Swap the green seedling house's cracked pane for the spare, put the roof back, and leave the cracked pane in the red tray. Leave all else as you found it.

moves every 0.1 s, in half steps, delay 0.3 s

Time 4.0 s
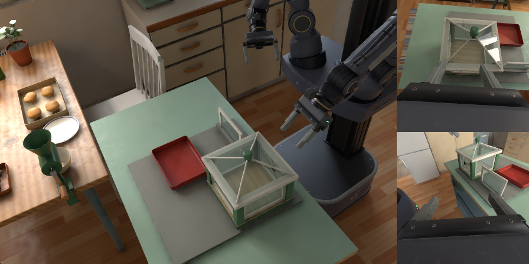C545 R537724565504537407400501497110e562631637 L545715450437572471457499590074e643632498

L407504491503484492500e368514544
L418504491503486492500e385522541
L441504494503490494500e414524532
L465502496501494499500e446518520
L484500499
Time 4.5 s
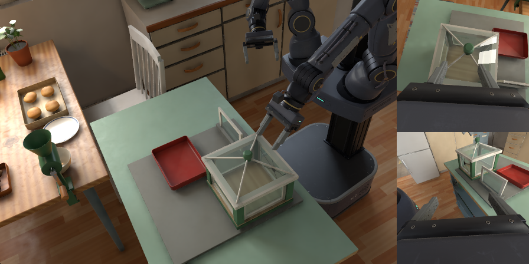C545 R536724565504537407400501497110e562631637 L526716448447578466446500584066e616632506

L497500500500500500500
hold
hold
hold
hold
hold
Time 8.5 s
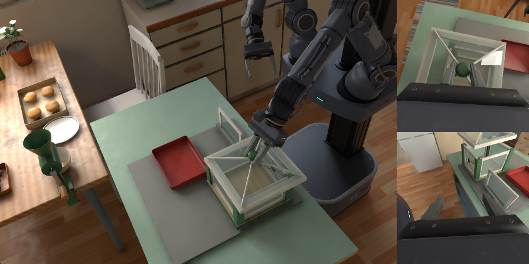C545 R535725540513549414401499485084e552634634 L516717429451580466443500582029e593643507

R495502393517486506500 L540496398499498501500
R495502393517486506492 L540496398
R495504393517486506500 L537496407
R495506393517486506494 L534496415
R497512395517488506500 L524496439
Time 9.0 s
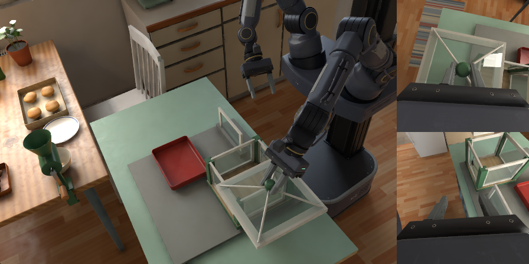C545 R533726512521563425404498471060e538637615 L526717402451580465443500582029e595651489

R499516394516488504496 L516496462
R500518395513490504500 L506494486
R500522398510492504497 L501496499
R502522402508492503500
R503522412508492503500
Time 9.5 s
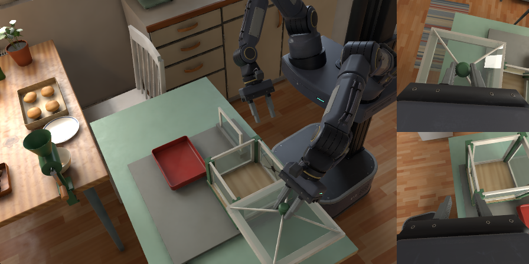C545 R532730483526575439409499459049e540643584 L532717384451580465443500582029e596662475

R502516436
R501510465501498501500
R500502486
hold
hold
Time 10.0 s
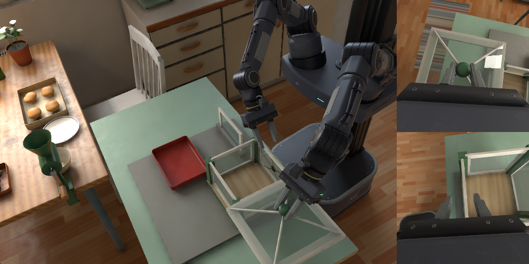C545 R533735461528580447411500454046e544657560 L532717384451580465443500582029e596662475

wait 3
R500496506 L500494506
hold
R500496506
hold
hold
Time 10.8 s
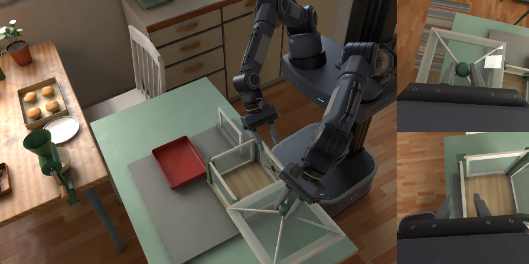C545 R533736460528580447411500454046e544658558 L532717384451580465443500582029e596662475

R504504499500500500497
R506512494
R509524486
R511534480500500500489
R513538476
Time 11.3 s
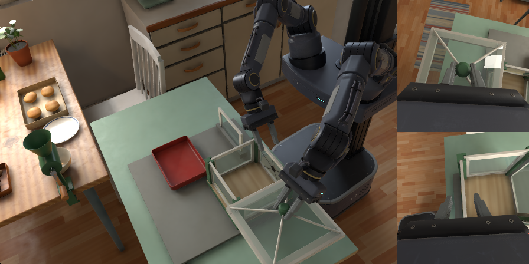C545 R533736459528580447411500454046e544658558 L532717385451580465443500582029e596662475

R513536479
R510526484499500501500
R507516490
R504508496
R501502501500500500497
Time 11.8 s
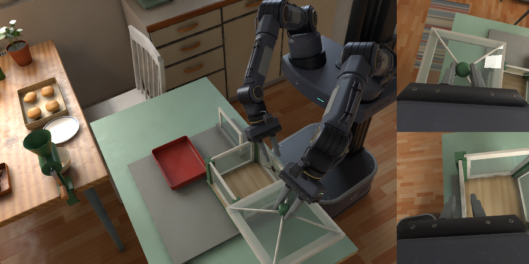C545 R536745453528580447411501453032e544665552 L532717384451580465443500582029e596662475

hold
hold
R500498503500500500471
hold
hold
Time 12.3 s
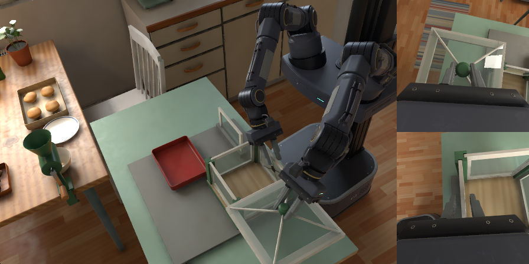C545 R536747452528580447412500453029e545667551 L532717385451580465443500582029e596662475

hold
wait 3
R501484504
R501468504
R501440501
R501418501
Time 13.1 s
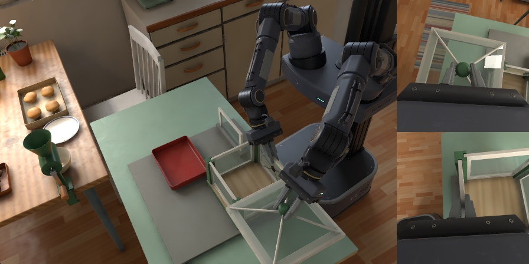C545 R536747452528580447412500453007e545667551 L532717385451580465443500582029e596662475

R501402501
R501398504
R500398503
R496404504499500501500
R473418510496500507500
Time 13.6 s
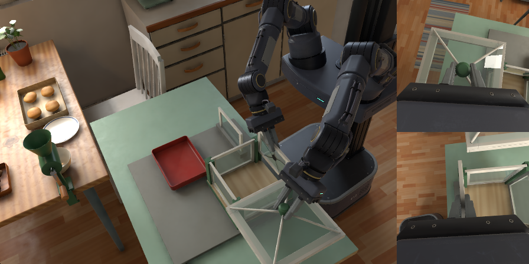C545 R536729452528580447412500453007e547661554 L532717385451580465443500582029e596662475

R446436517493500513500
R418472525490500518500
R400496529486500523500
R391510532486500525500
R391508532486500525500
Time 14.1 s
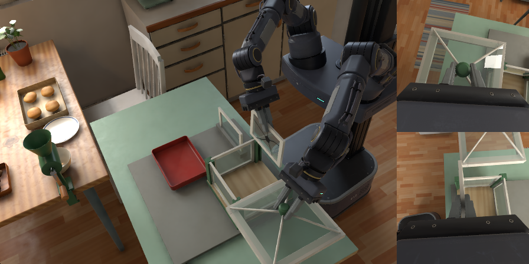C545 R529708454523580445412493454007e549655558 L532717385451580465443500582029e596662475

R392508531486500525500
R391510532487500527500
R395516531487500527500
R397522529486500525500
R401534531489502520500
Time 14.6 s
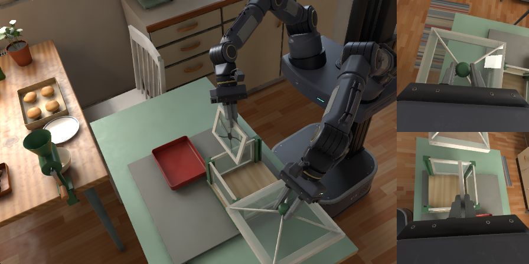C545 R500711462505576435416468456007e540654565 L532717385451580465443500582029e596662475

R408546530491502514500
R417558527493500513500
R421568525494500511500
R424574525494500508500
R428574524496500507500
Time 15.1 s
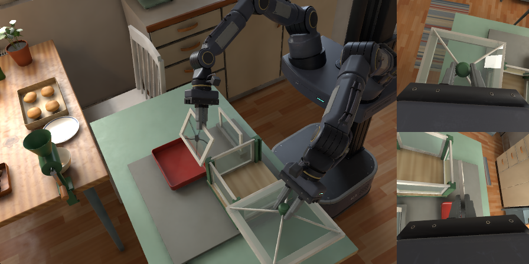C545 R474720469492569428424449460007e529660570 L532717385451580465443500582029e596662475

R432572522496500507500
R442562521496500507500
R458546517496502507500
R475526511
R489510506
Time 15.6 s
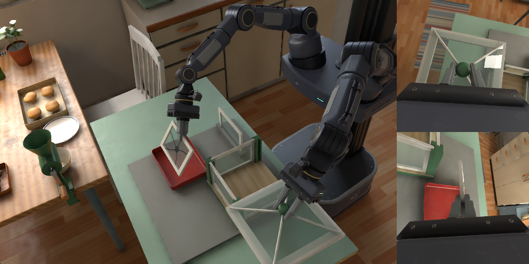C545 R455740474487565425428442461007e517676572 L531717385451580465443500582029e596662475

hold
hold
hold
hold
hold
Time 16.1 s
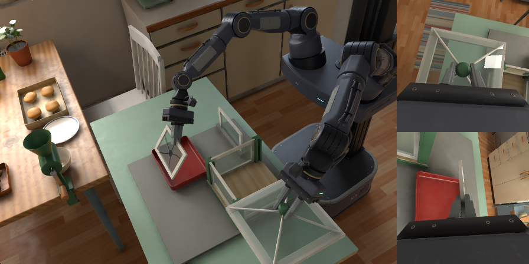C545 R450745476485564425429440463007e513684572 L531717385451580465443500582029e596662475

hold
R504496501
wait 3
R500510503
R499522501
R496532501
R494536500
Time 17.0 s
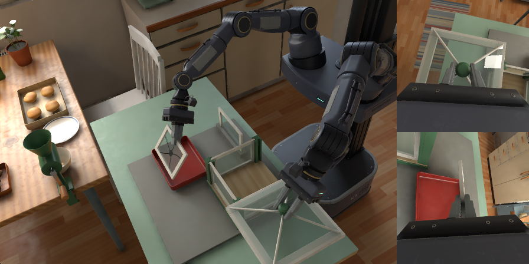C545 R450745475485564425429440463007e513683572 L531717385451580465443500582029e596662475

R496534501
R496526501499498501533
R499512501
R501504501500500500500
hold
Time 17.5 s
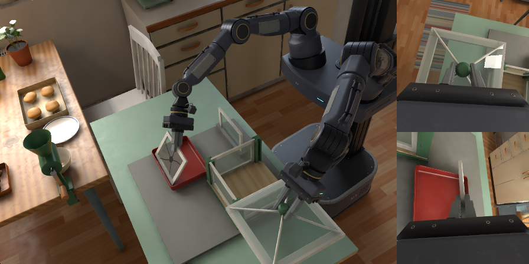C545 R449754475485564425429440463007e512690571 L531717385451580465443500582029e596662475

R501498504
hold
R501500504500500500510
R506510506500500497500
R510524507503500494513
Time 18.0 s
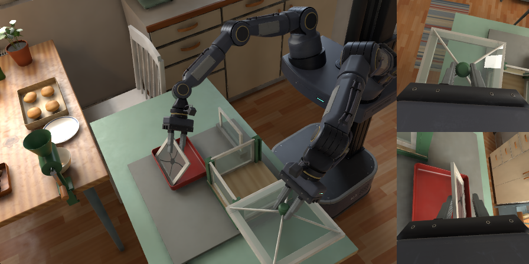C545 R449755475486564425430440462041e511692570 L532717385451580465443500582029e596662475

R510532507504500490500
R507534507504500490509
R506536506506500492500
R507534507504500493500
R511524509503500494500
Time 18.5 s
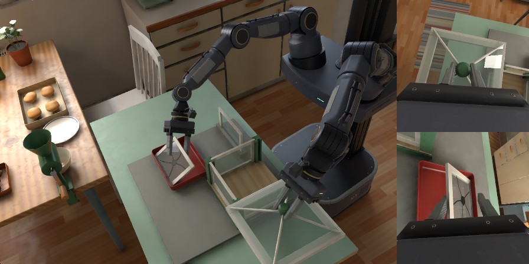C545 R450761475489566426427444461071e511694570 L532717385451580465443500582029e596662475

R517514511501500496500
R520502511
R520498514
R516498510
R511498509
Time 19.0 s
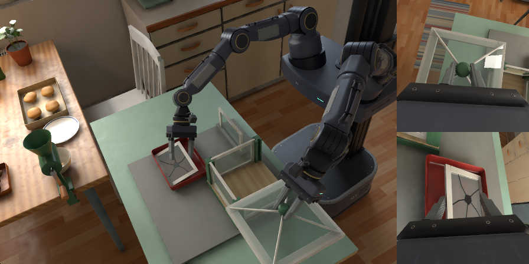C545 R452767477493569428424449459073e511699569 L531717385451580465443500582029e596662475

hold
hold
hold
R501488501
R503472503
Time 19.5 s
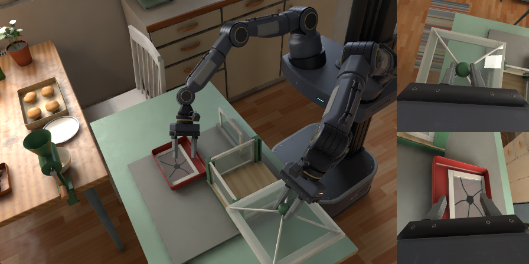C545 R455767479493569428424450459073e510694571 L531717385451580465443500582029e596662475

R504446504
R510428510501500499495
R530420524504500490500
R551428540510500482490
R566438552514500475500
R576448560516500470494
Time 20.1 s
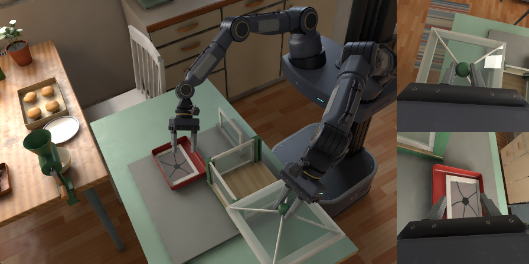C545 R456758479493569428424450459073e512686573 L531717385451580465443500582029e596662475

R582458565516500470500
R585464568516500470494
R589474569516500470500
R588484568513500473496
R580496564511498477500
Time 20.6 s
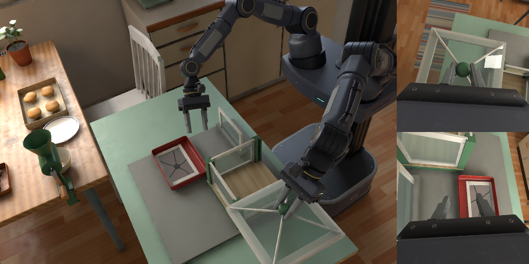C545 R472743492508577436415472455057e518665581 L531717385451580465443500582029e596662475

R572504558510498482500
R554506543507500487500
R532504527506500492500
R516502513
hold
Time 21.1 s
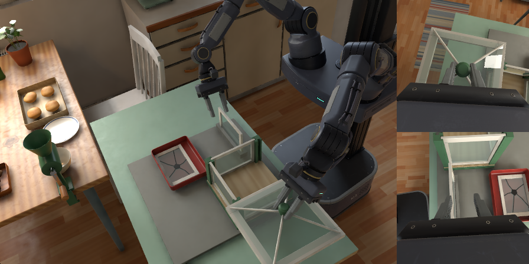C545 R493740508525580445412495453047e525652590 L532717385451580465443500582029e596662475

R503500503
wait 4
R500500503
hold
hold
hold
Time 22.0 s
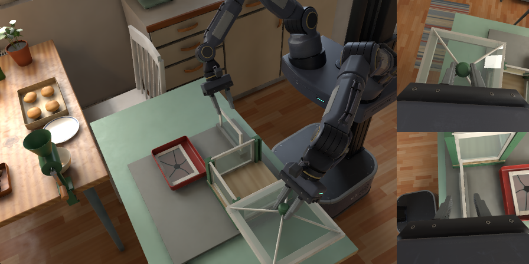C545 R498741511528580447412500453047e526651592 L531717385451580465443500582029e596662475

R503504497499500499496
R506512492499500499491
R510524484
R514532477499500501486
R517538475
R516536476500500500500
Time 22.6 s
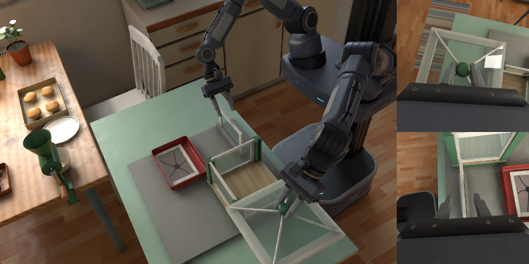C545 R498743510528580447412500453041e525652591 L531717385451580465443500582029e596662475

R511526483
R507518487
hold
R501502501500500500497
hold
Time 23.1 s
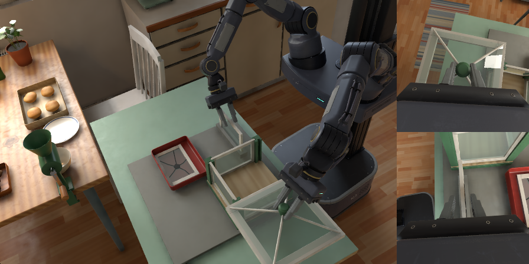C545 R501751504528580447412500453033e523656585 L531717385451580465443500582029e596662475

R500500503500500500468
hold
R501498501
hold
hold
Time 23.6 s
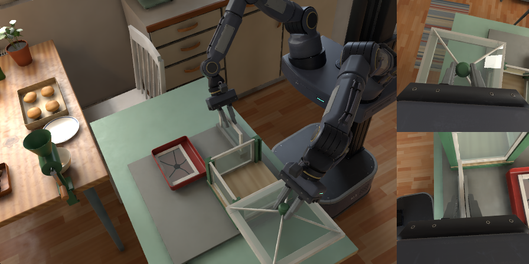C545 R502752503528580447412500453015e523657585 L532717385451580465443500582029e596662475

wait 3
R500484503
R500466503
R500436503
R501412501
R503394503
